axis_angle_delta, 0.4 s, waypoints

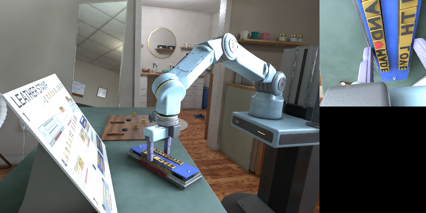R 673 283 41, 0 0 -100, 87 50 0, 59. Base. Camera 842 851 312, -24 -95 -21, -97 24 4

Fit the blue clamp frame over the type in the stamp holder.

position: 0.0 0.0 -0.6; rotation: -0.80 0.61 -0.01 0.5; gripper: 7.0
base: 0.0 0.0 0.0
